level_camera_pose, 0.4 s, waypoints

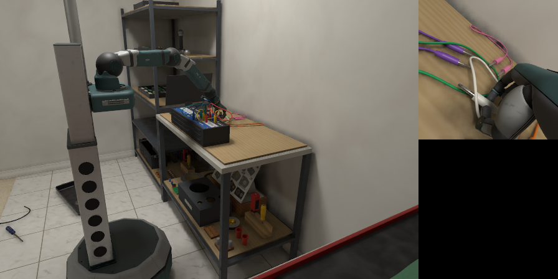R 72 527 1792, -9 99 9, 83 3 55, 2, tips 18 35 106, 18 59 107, 6 45 63. Base. Camera 1339, 0 35 94, 100 0 0
R518632698491599509583503555002t500500500i500500500m500500500 B500500500

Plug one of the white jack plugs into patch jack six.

R518630698491599509583503556000t501507497i501494497
